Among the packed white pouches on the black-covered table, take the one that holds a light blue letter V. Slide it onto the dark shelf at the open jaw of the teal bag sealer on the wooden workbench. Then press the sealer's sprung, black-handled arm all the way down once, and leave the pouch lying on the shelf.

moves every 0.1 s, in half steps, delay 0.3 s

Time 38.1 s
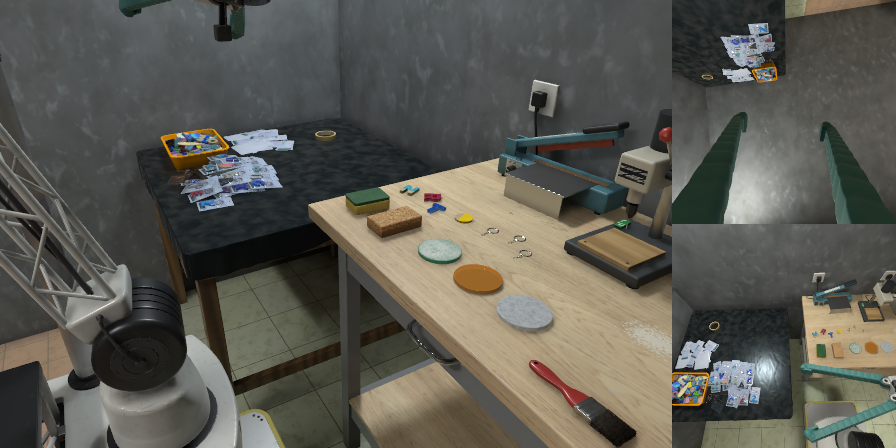C528 R427519529452523585413473458190e360472393

hold
R500504503500500497500
R500508511502498493496
R498518524506496486500
R498530538507494479496
R496540548509492472500
R496546557512492466496
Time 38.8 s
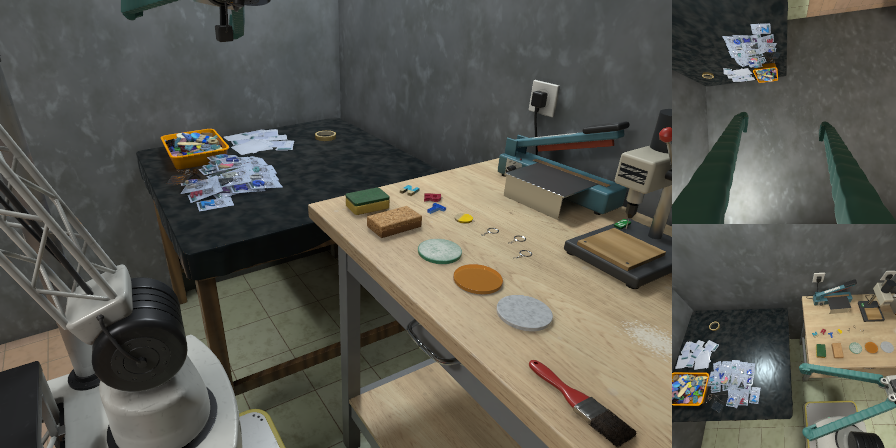C528 R427520531452524584413477457186e361471392

R496548559512492463500
R495548558512490463497
R496548559511490465500
R496548559512490466496
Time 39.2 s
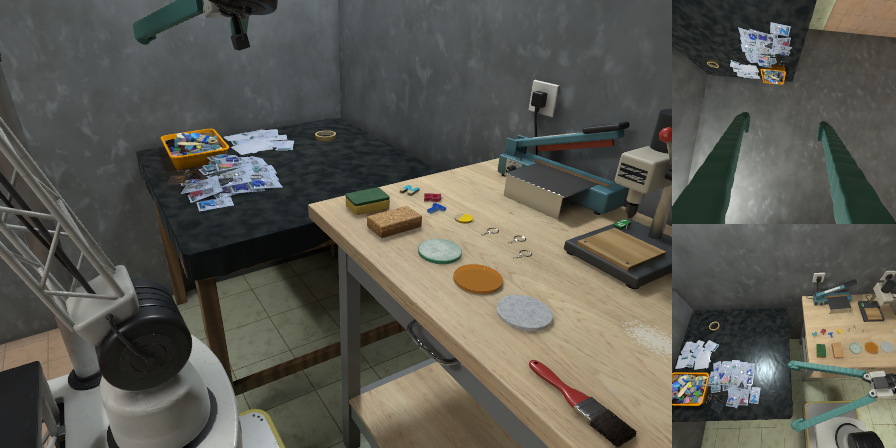C528 R426529541451528583414498450179e371469386

R496548559513490465500
R495548561513490465496
R493548559511488465500
R493548559511488465496
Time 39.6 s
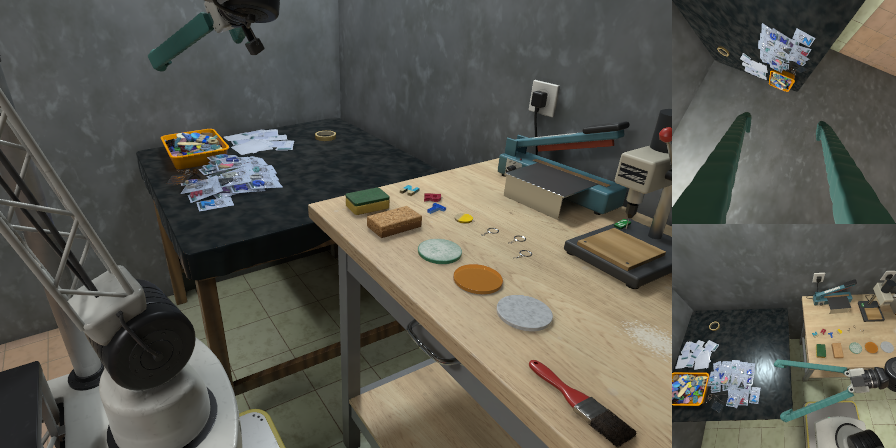C528 R425539554452534581421524443172e384466384

R493548559512488466500
R492546558512486466496
R493546559512486466500
R493546559512484466496
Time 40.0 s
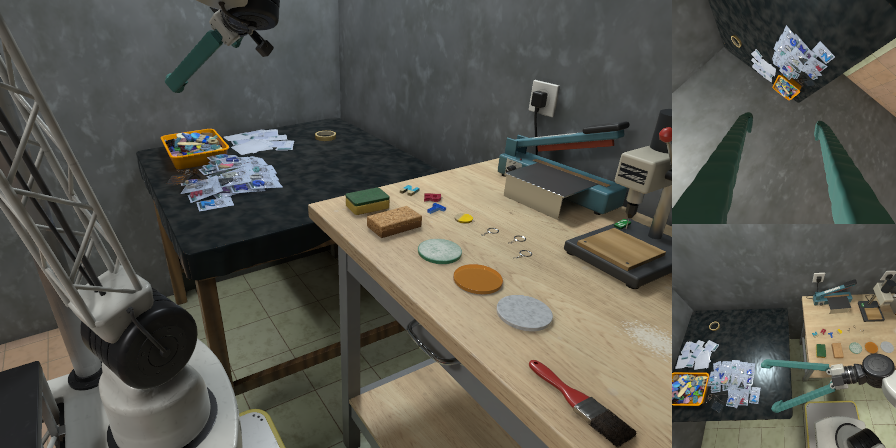C528 R423549567453539579436547439164e396463388

R492546558512484466500
R490546559512484466496
R489546558512484466500
R492546558510484468496
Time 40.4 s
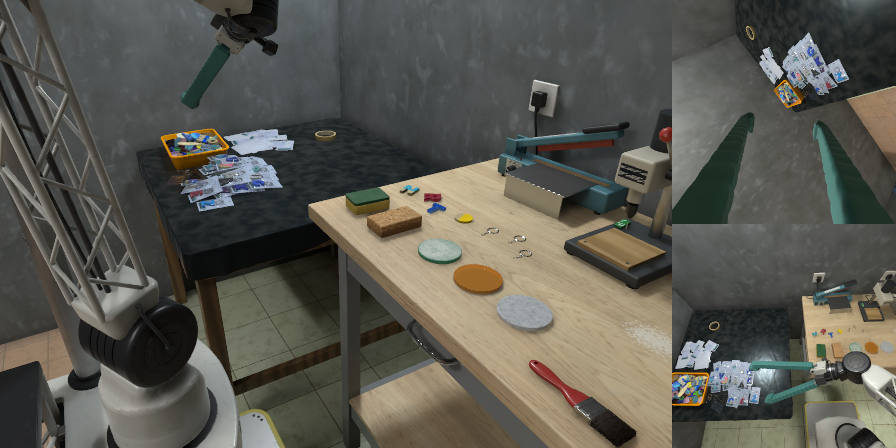C528 R421559579454544577457565437157e407461396

R492546558512482469500
R490546559512482469496
R489546558510480468500
R489542558510480468496
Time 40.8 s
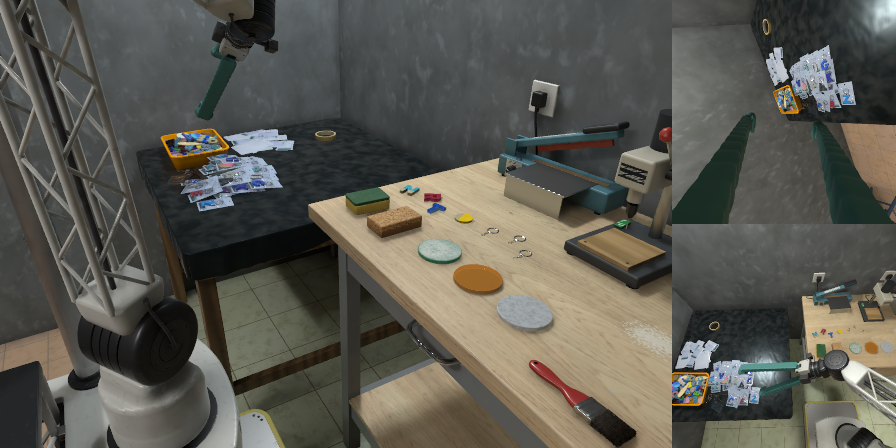C528 R419568591456549575482577439149e415460407

R490544559512480469500
R488544556510480470496
R488542556510480470500
R486544558510480470496
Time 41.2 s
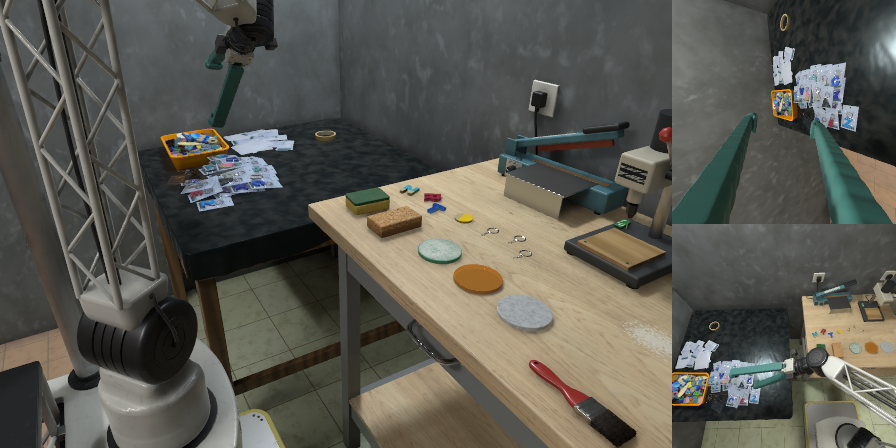C528 R417578604457554572511582444141e422459421

R486544558512478472500
R488542556512478472496
R488542556510478470500
R486542558510478470496
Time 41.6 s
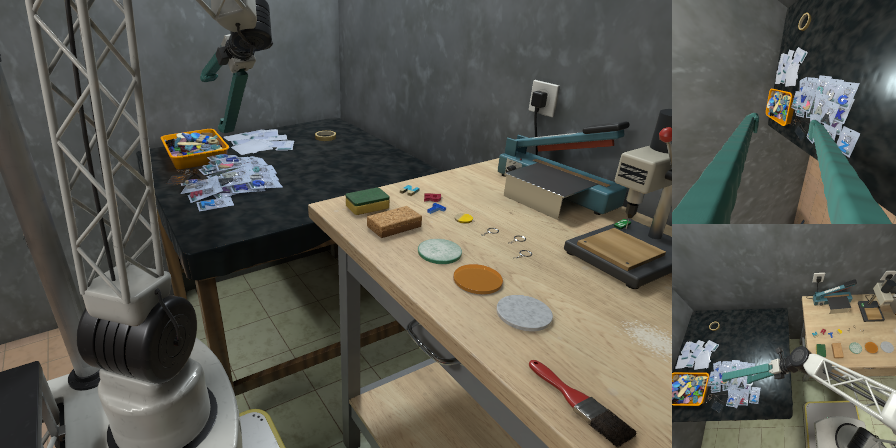C528 R414587616458559569537581453134e426460435

R486542558510478470500
R485542556512476472500
R485542556510476473500
R485542556510476473500
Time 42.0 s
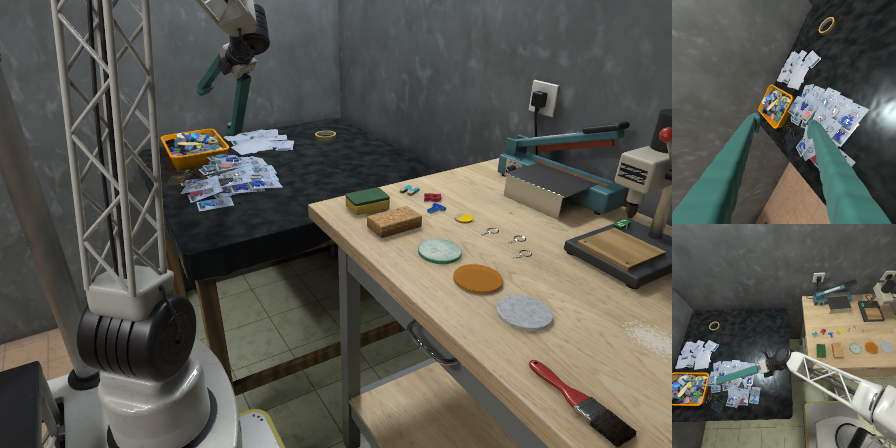C528 R412596628460563566560573467126e428462450

R485540556510476473500
R483542555510476473500
R485542556509474472500
R483540555510474473500
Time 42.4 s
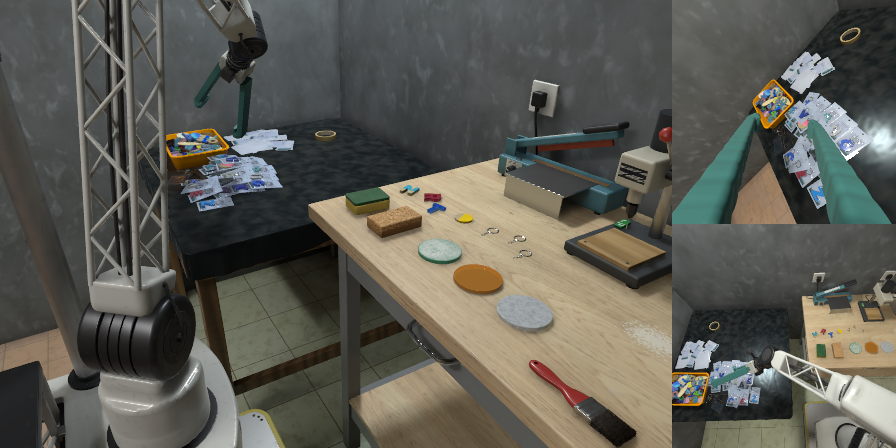C528 R409605640461567563578560484126e429466465

R483540555509474475500
R485540556509474475500
R483540558509474475500
R482540556509472475500
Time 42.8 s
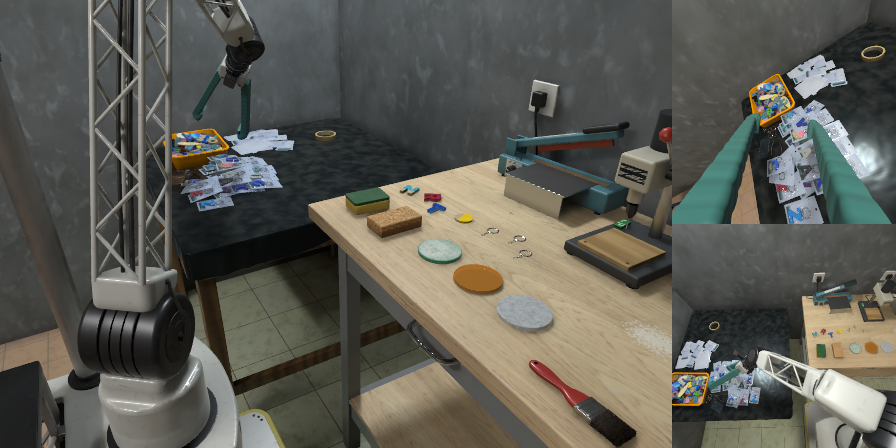C528 R405614652463571560590544504126e429471479

R481540555509472475500
R481540555509472478500
R481538552509474478500
R484534549509476480500
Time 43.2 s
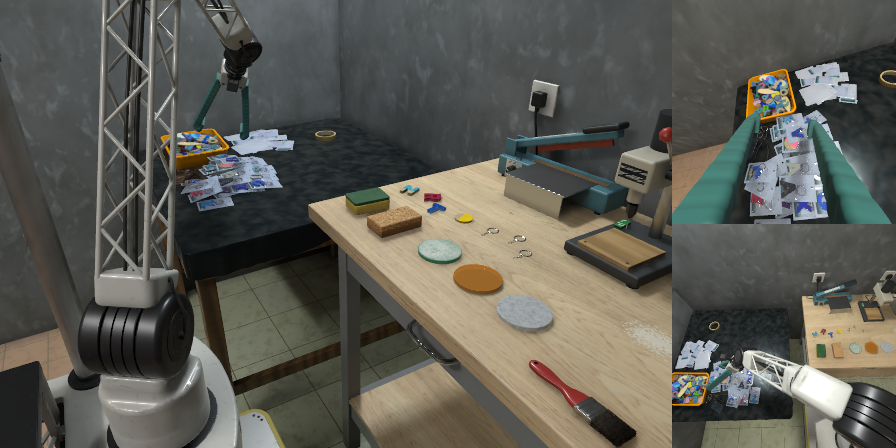C528 R402623664465575555593525525126e428477494

R485524539507480485500
R491518525504486490500
R496506513503494494500
R500502506503498497500
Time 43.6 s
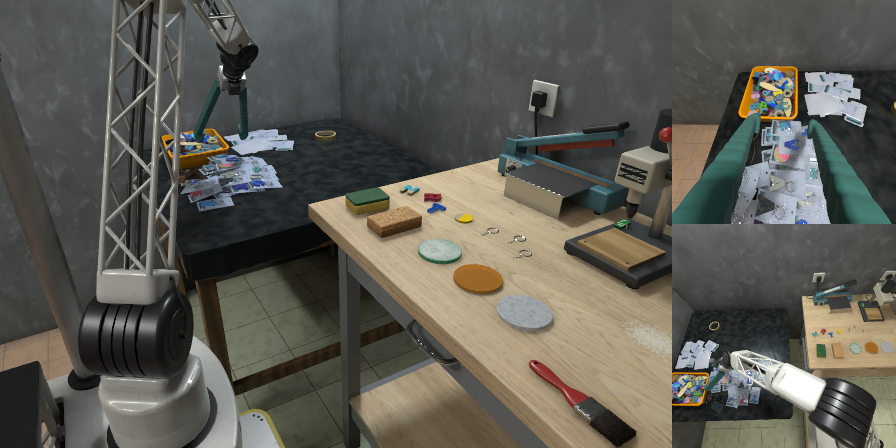C528 R398631675466578552590510543126e426484507

R500500500
hold
hold
R500508503
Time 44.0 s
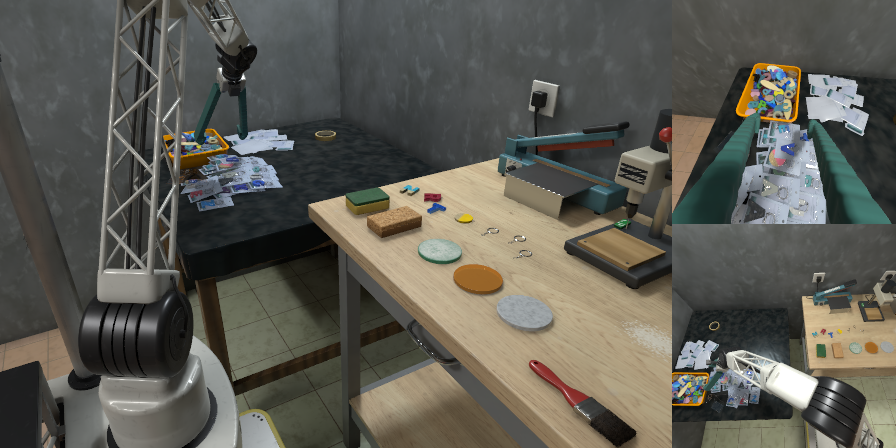C528 R397633677467579552587505548126e426486511

R500520506500502503500
R498540513499502504500
R498554516499500504500
R498560516499500504500
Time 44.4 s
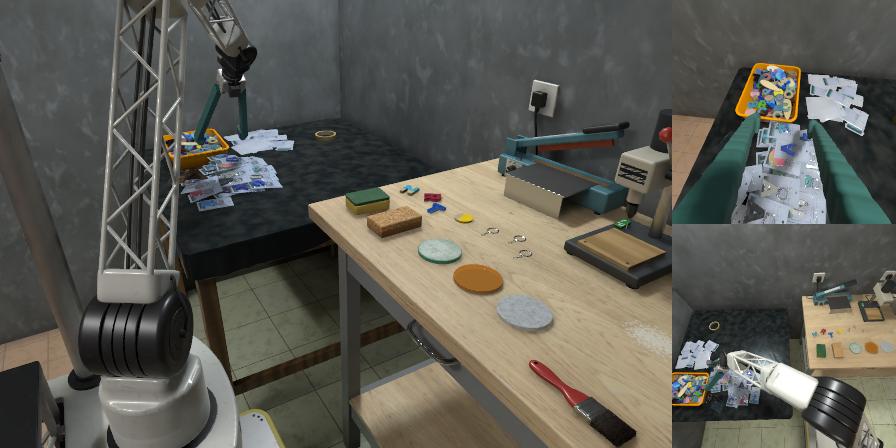C528 R397634678467579552588505548126e426486511

R498552513
R497538508
R499530504
R499520501
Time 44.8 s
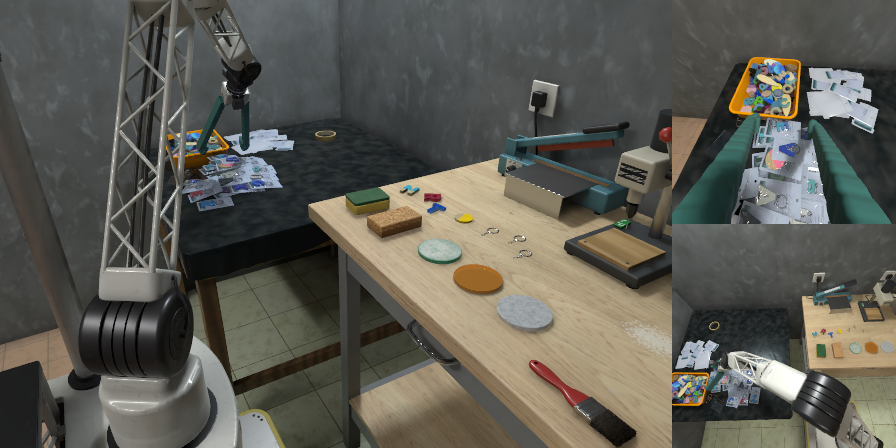C528 R397645681465579551588509547126e427491518

R500512500
R499508499
hold
hold
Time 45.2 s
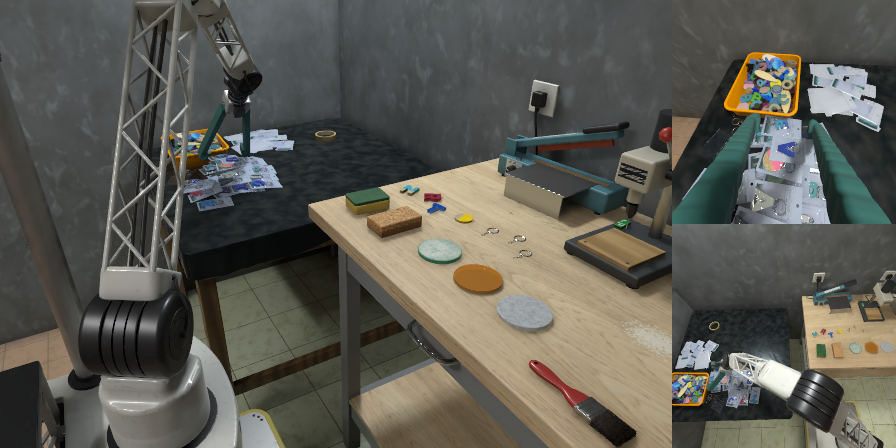C528 R396651682465578551588509547126e427494522

hold
R500498500500500500473
hold
hold
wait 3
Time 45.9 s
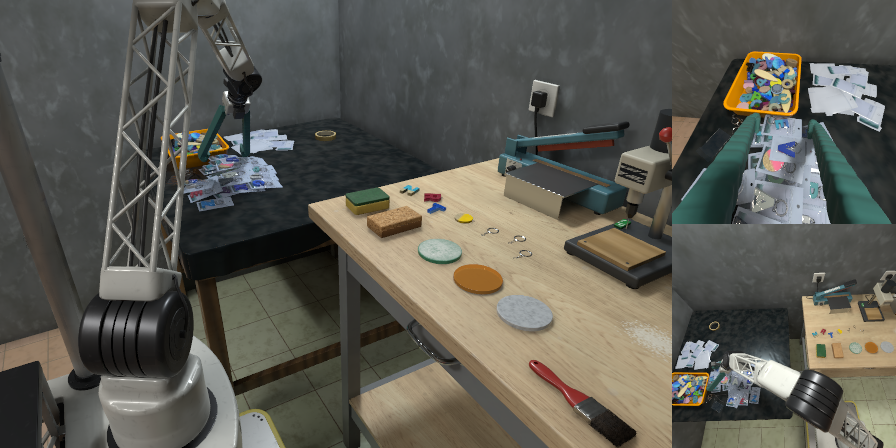C528 R396651682465578551588509547126e427494523

hold
hold
hold
hold
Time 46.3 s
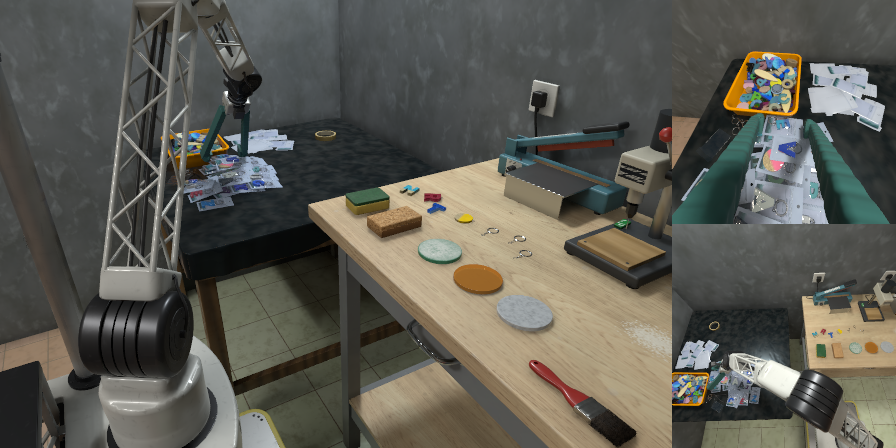C528 R396651682465578551588509547106e427494523

hold
hold
hold
hold
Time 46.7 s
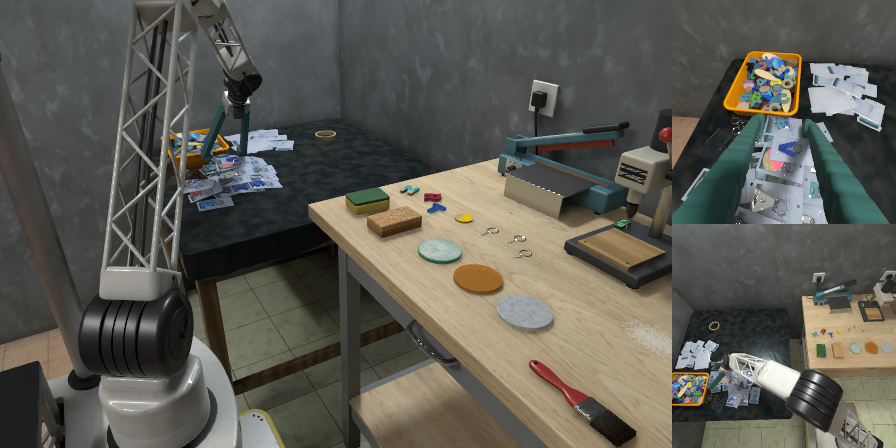C528 R396651682465578551588509547101e427494523

hold
R503498494
R507498490
R509496486
R509498483
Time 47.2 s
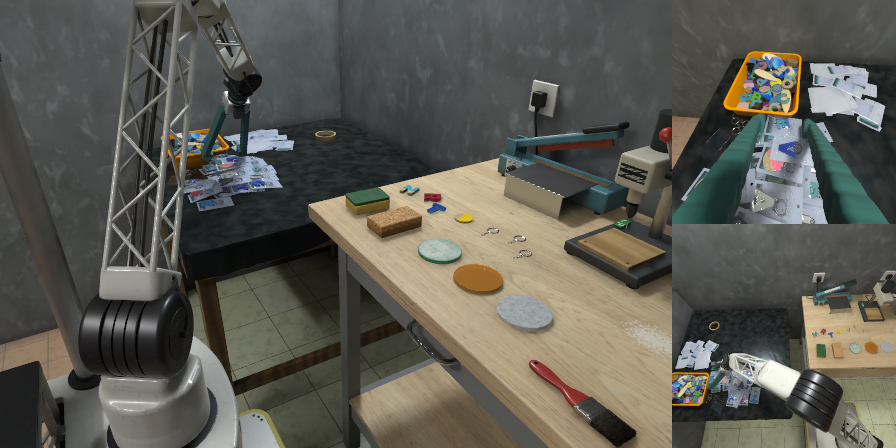C528 R396651682465578551588509547100e427494523

R507496485
R507498487
R504498493
hold
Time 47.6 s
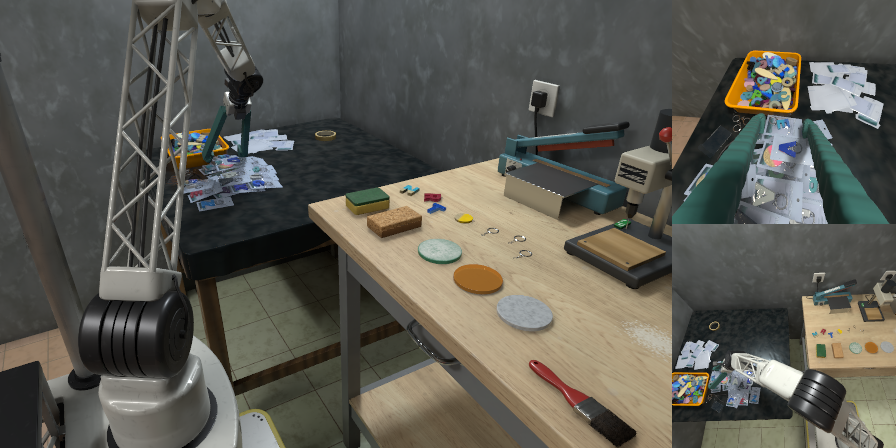C528 R398651679465578551588508547100e427493521

hold
hold
hold
hold
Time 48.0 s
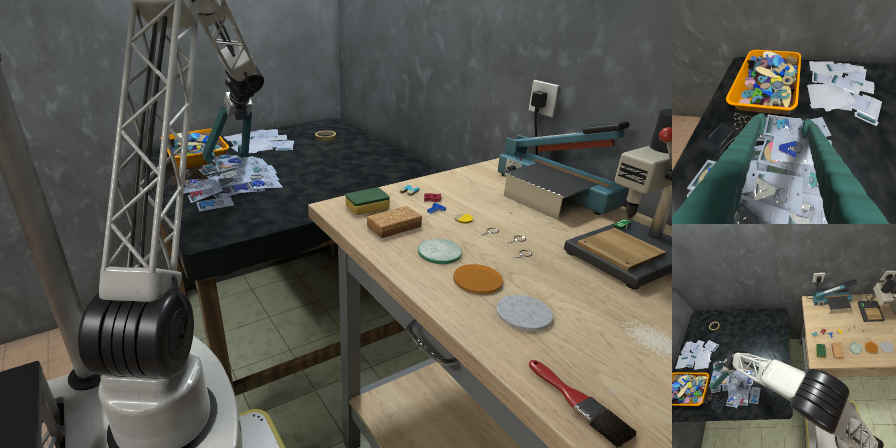C528 R399651678465578551588509547100e428492520

hold
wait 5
R500500497500500500516
hold
hold
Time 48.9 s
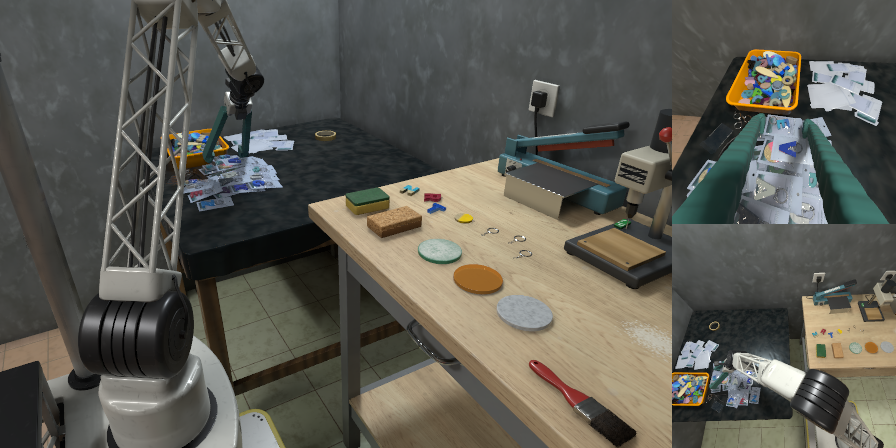C528 R399651678465578551588509547100e428492520

hold
hold
hold
R500498500
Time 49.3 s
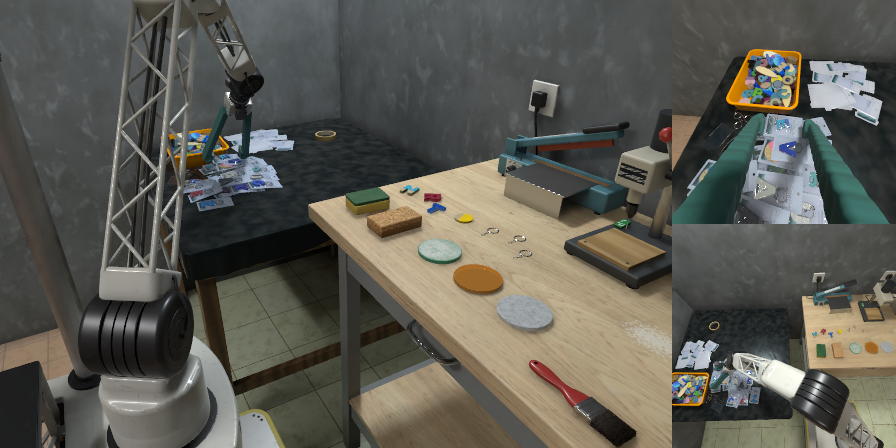C528 R399651677465578551588509547106e428492520

R500488500
R500476500499502501497
R504466499494508500500
R510466499492516497492
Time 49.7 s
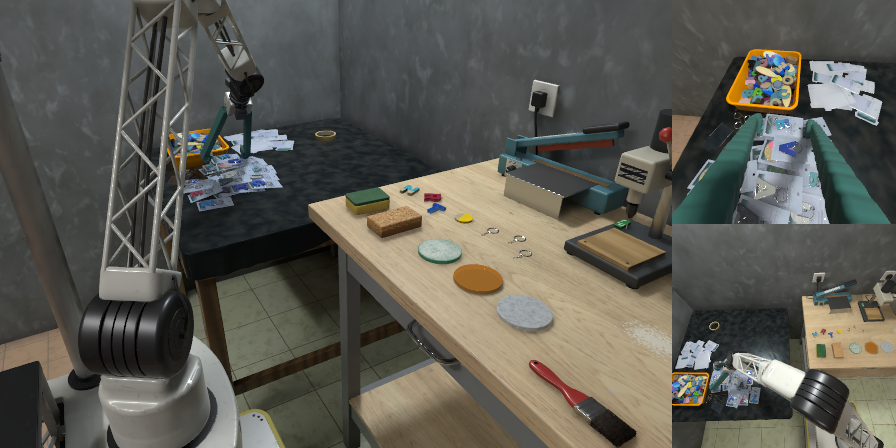C528 R399651677465578551588509547116e428492520

R516470499487524496500
R518480499486528494500
R520490500486530494494
R520492500486530494500
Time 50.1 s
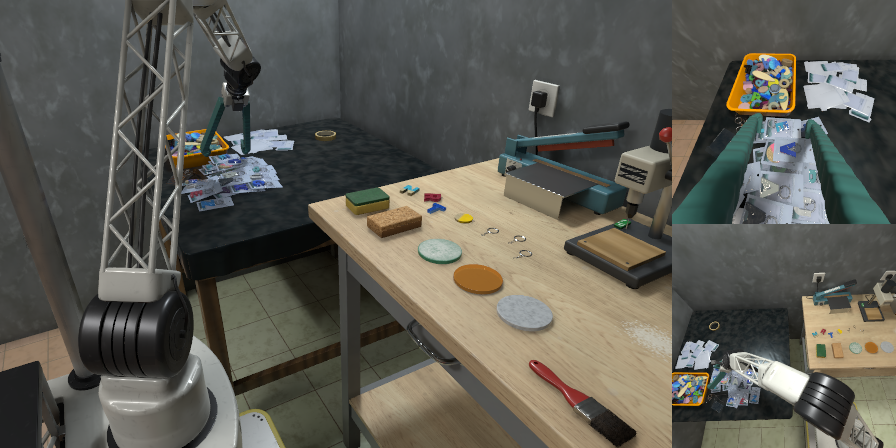C528 R400644677469581550591510540112e427490517

R521492499486532494494
R523492500487536496500
R523492500489538494494
R525492500490538493500
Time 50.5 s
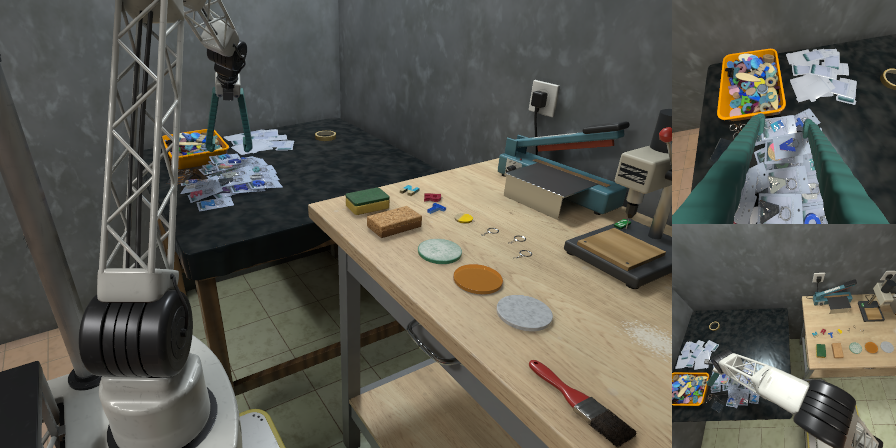C528 R404642677482587547598510519101e422489515

R524492499492538494494
R523490500494540494500
R524492499496540493494
R524492499499538493500
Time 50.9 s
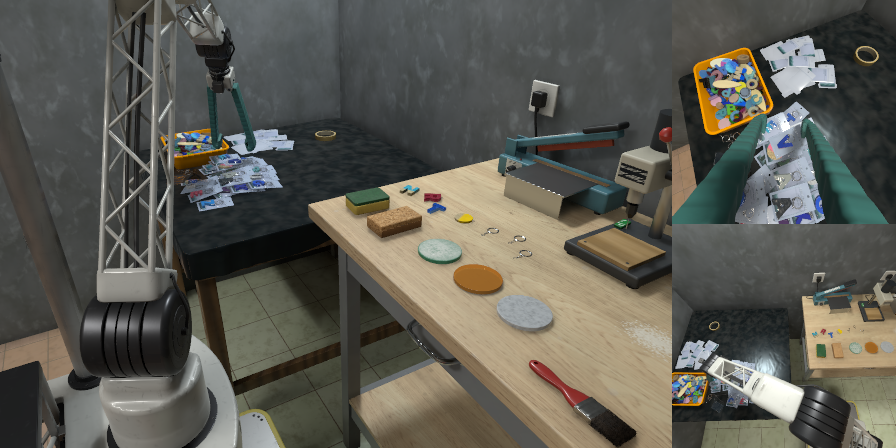C528 R409640677497590543599508492091e417489516

R524496499500538492495
R523496500502540493500
R521496499503540492500
R524496499504538490500
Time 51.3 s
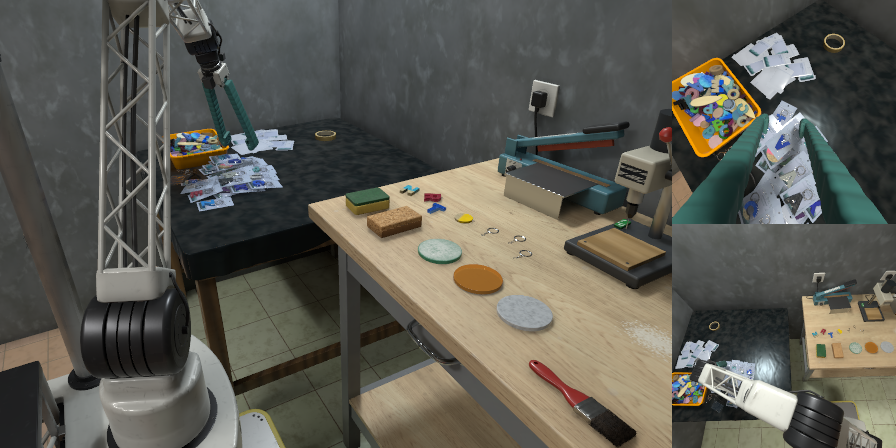C528 R414639677511591539593504465080e412491518

R523496500506536489500
R523496500507536487500
R524498499510538487500
R521500499510536487500
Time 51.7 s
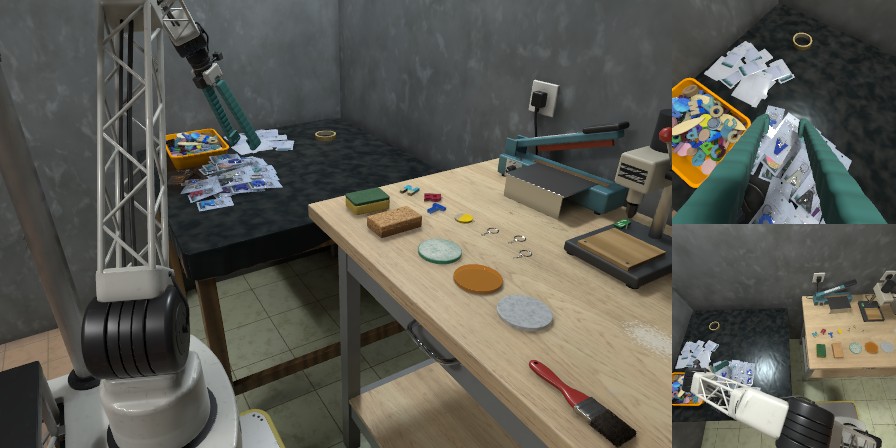C528 R419638677526590536580501441077e407494521

R521498499512534486500
R521498499512532486500
R516500499510526487500
R511500500507518490500
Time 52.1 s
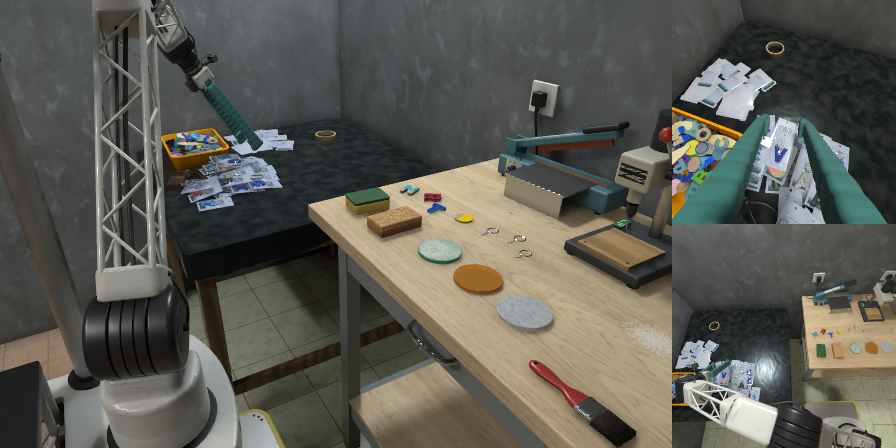C528 R423638677542585533562500422077e401498525

R507498499504512493500
hold
hold
hold
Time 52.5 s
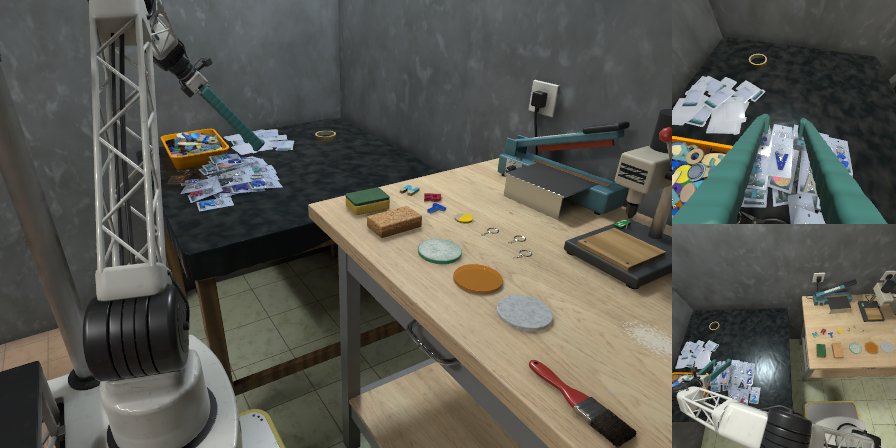C528 R426637677553579530549501413077e396502530

hold
R497510497500498497500
R492522494500496494500
R486538491500496492500
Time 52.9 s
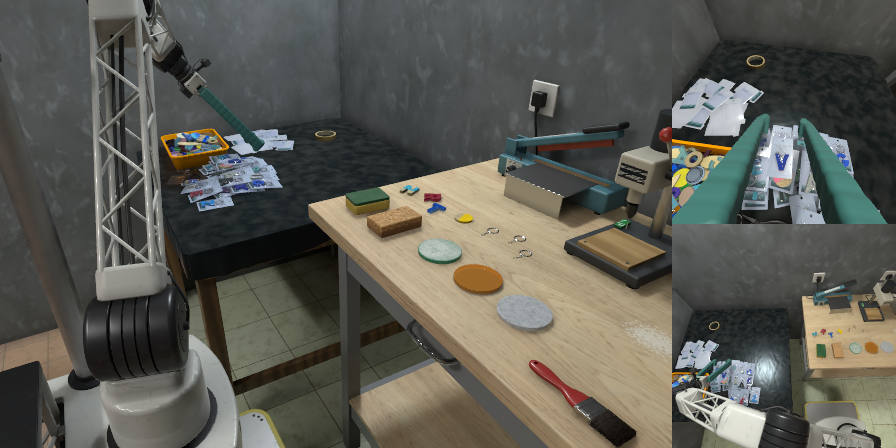C528 R427638677554579530547501412077e395503531

R485546490500496492500
R487546493
R493538496499498499500
R497528497
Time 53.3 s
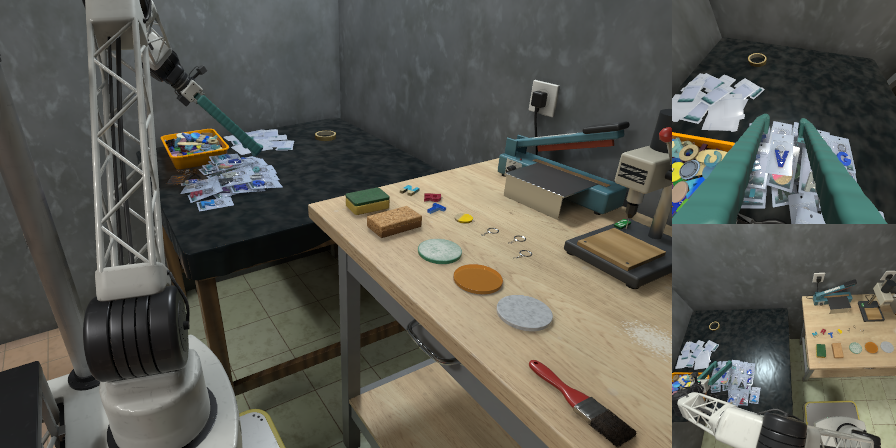C528 R425644676557576531549499413077e393504532

R499518499
R501506499
hold
R501500499500500500476
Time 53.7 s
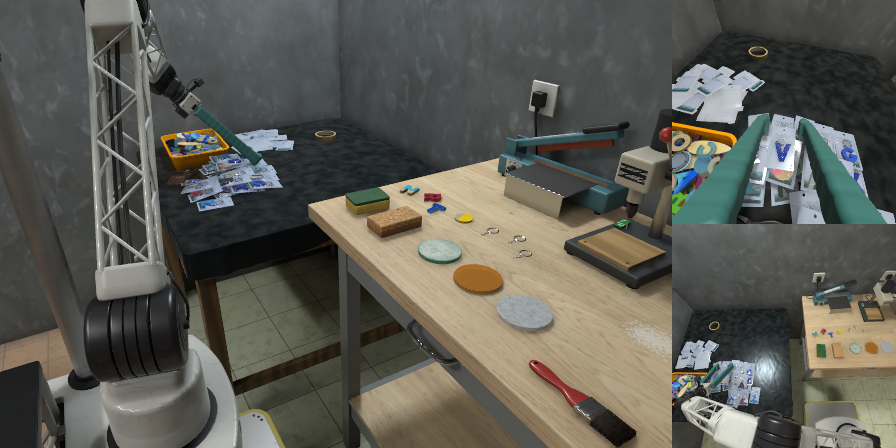C528 R423651675558576531550497414077e390507534

hold
hold
hold
hold
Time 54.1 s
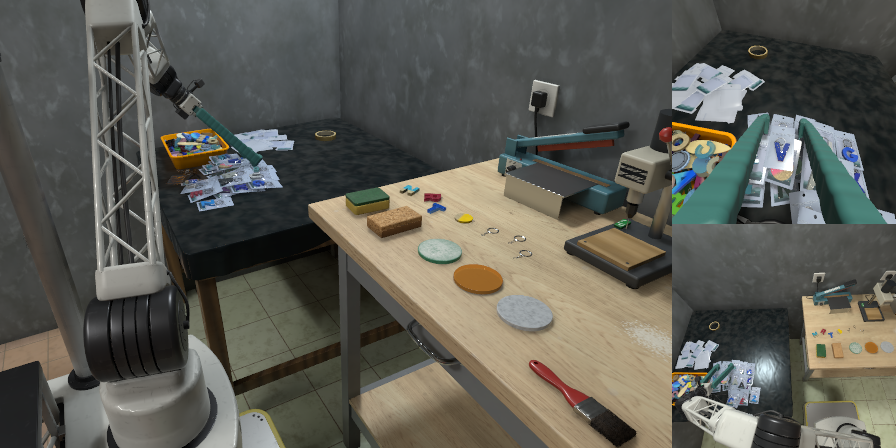C528 R423652675558576531551497414077e390507535

hold
hold
hold
hold
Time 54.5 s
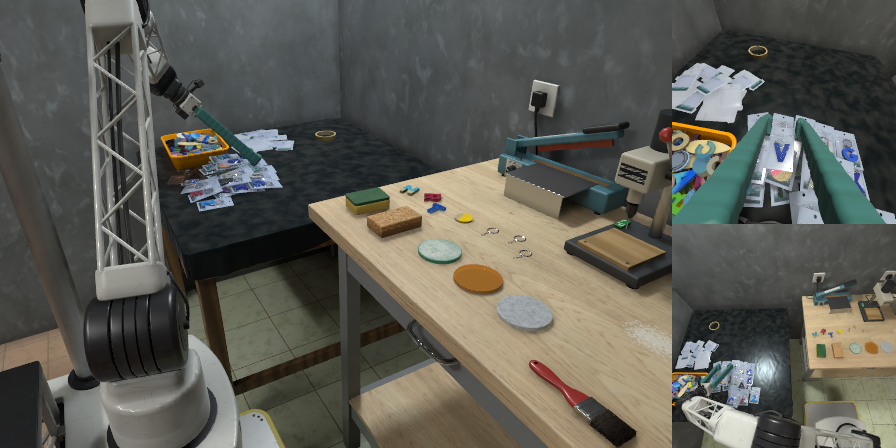C528 R423652675558576531551497414060e390507535

hold
R500492500
R501482501
R507464504
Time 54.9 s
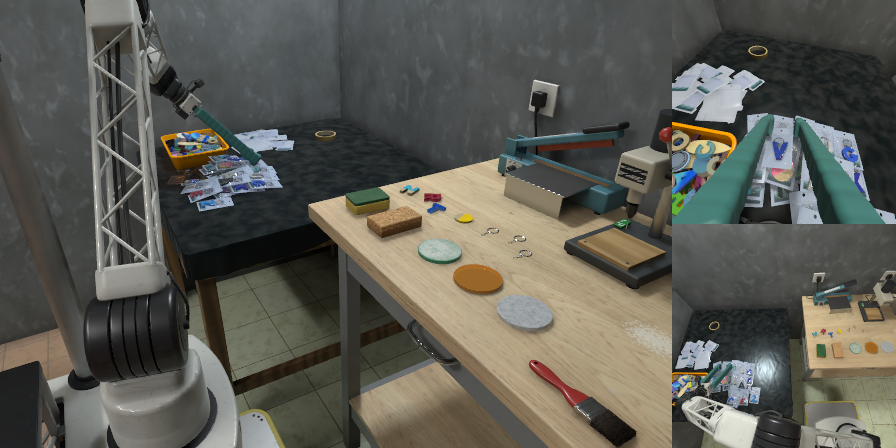C528 R423652675558576531551497414054e390507534

R513454507500502500500
R520448512
R524454513
R521462510501500499500
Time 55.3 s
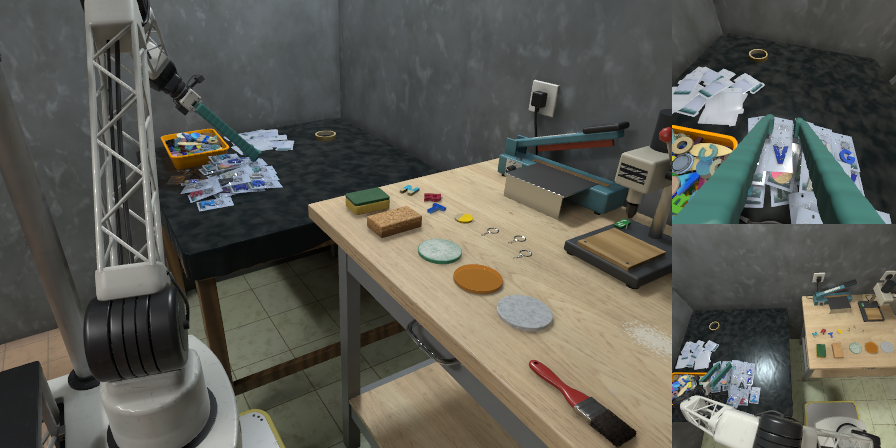C528 R424647676558576531550497414053e391506533

R513476507
R507488504
hold
hold
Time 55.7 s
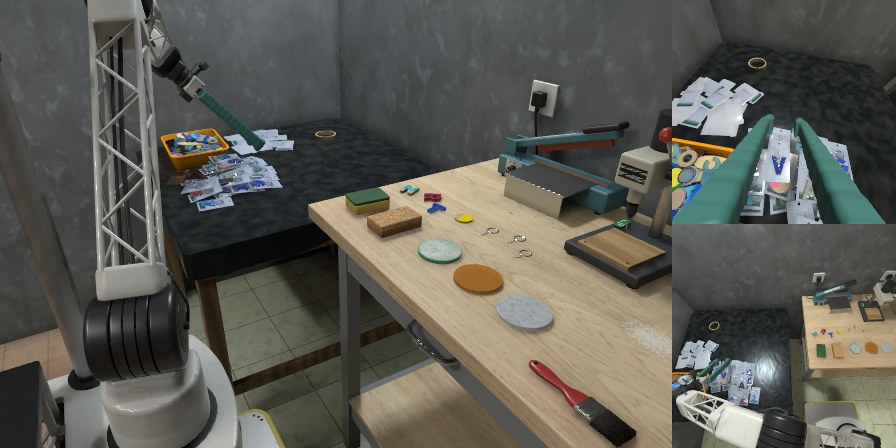C528 R428638678558576531550497413053e393504532

hold
R494504497499500501514
R489512497494498503500
R477526497487498504500
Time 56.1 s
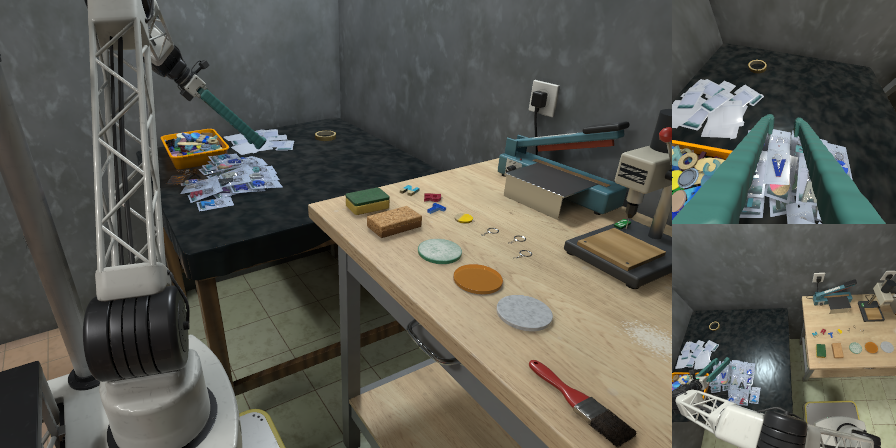C528 R429637679558575531550497413053e394504532

R469540494483498503500
R472546491484498501500
R482542490490500501500
R493534493
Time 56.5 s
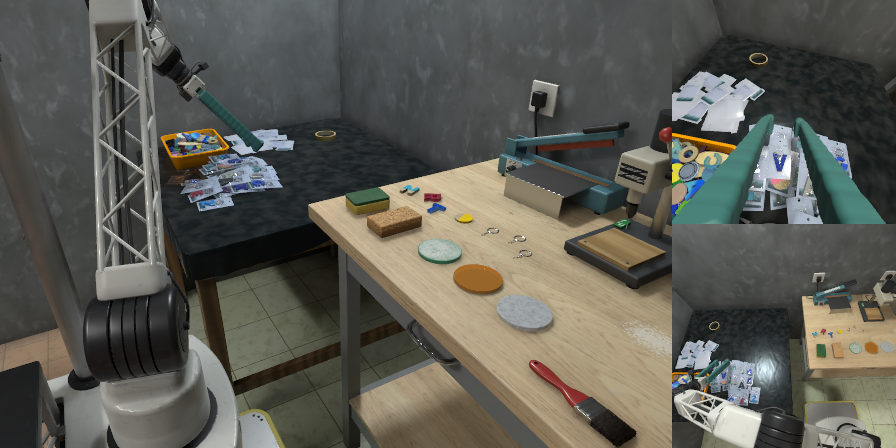C528 R425641678556578527551493414056e393506534

R499528496499500501500
R500516497
R500510497
R501506499
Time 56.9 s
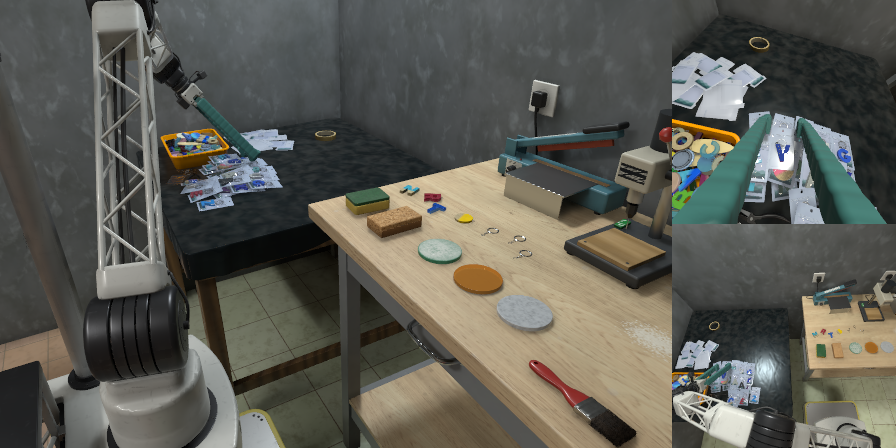C528 R422650677556580522551488415067e391511539

hold
hold
hold
R500500500500500500485
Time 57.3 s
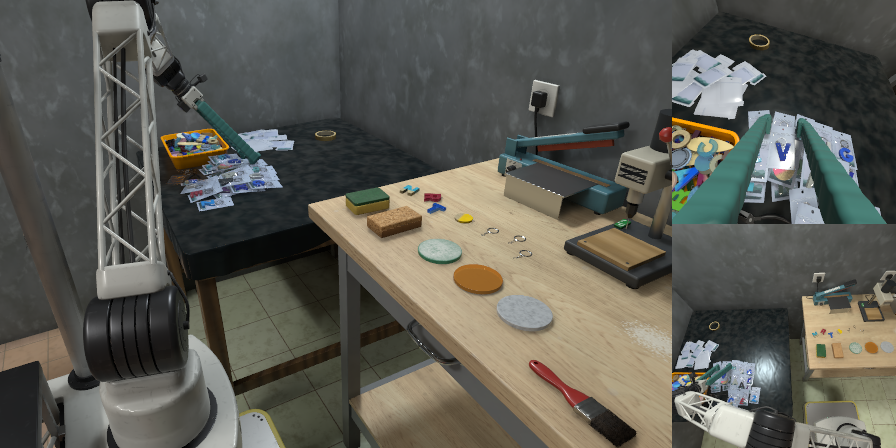C528 R422652676555580522551488415067e391512540

hold
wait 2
R501500499
hold
R501500499500500500497
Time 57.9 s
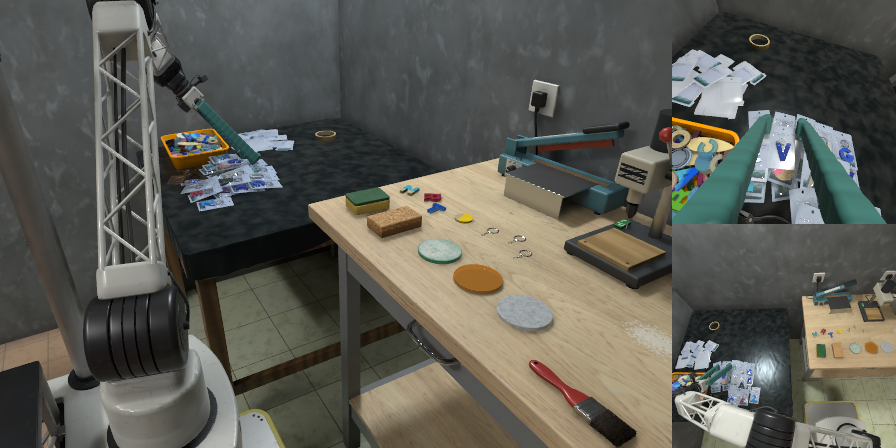C528 R422652676555580523551489415065e391512539

R500500500500500500490
hold
R500500500500500500507
R500498497
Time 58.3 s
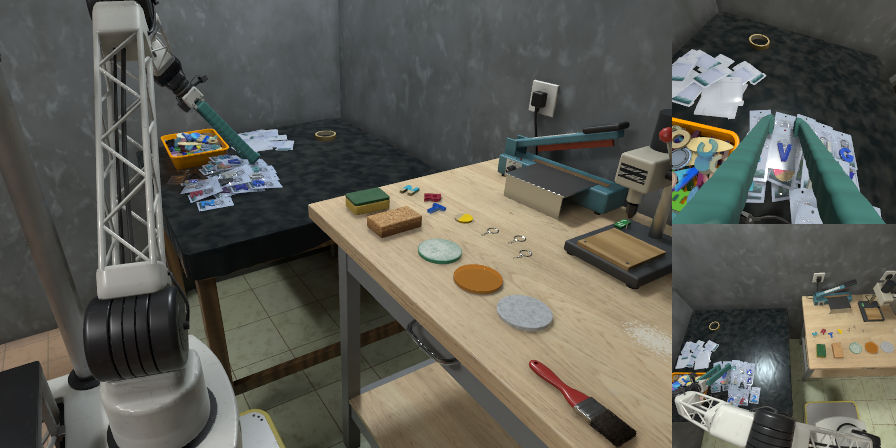C528 R422652676555580522551488415050e391512540

hold
hold
hold
hold
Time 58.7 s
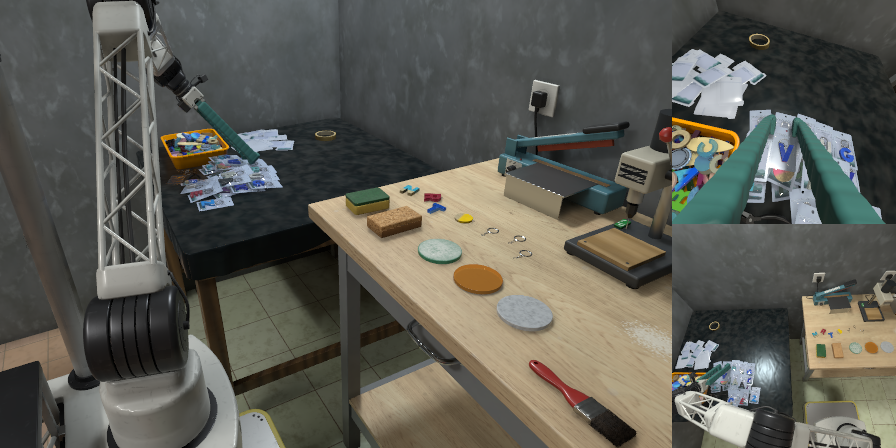C528 R422652676555580522551488415043e391512540

R501488501
R506474503501500501516
R517460503507504504500
R528454503514506506519
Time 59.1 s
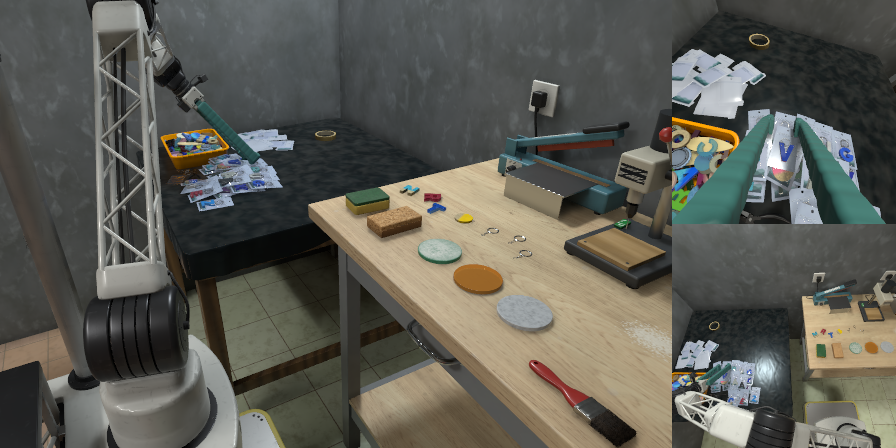C528 R422652676555580522551488415052e391512539

R528460500515506507500
R520472500511504506500
R511486500
R504496499501500501500
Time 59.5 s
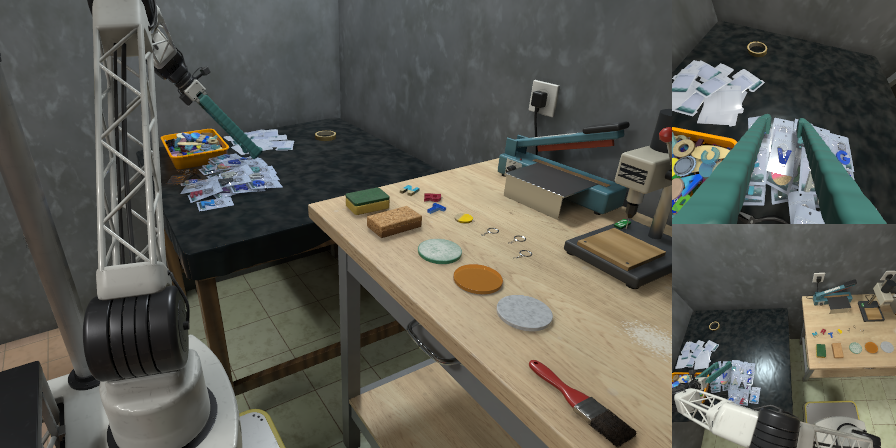C528 R425645677554580525550494413074e394508536

hold
R500498500
hold
hold
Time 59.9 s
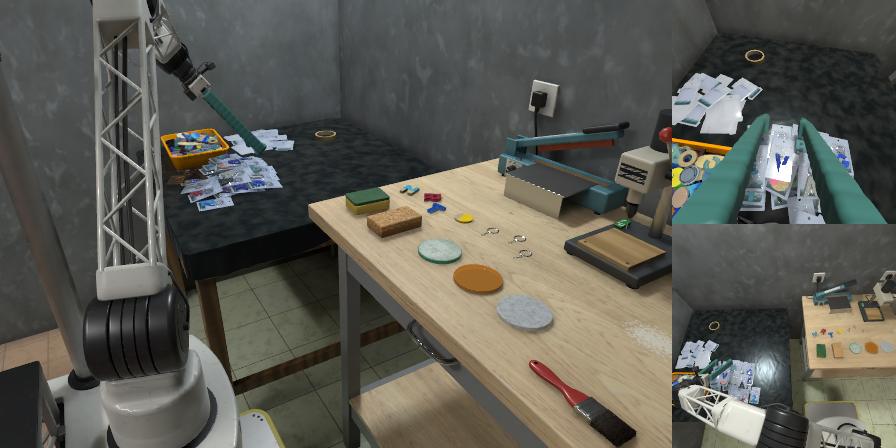C528 R428641677552581528548499412076e397504532

hold
hold
R489498491500500500460
R473498484501500499460
R447496471501498499460
